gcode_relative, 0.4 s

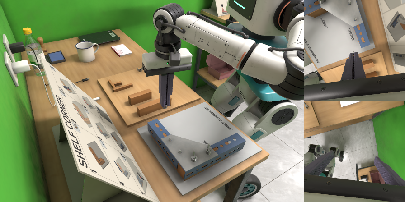R 349 -380 296, 0 0 -100, 0 -100 0, 128. L 472 303 115, 0 -1 -100, 98 18 0, 3. Base. Camera 570 831 548, -8 -77 -63, -99 11 0

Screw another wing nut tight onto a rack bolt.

T2 G91 G1 X-11.5 Y92.0 Z-0.1 A0.3 B0.4 C22.3 S0.0
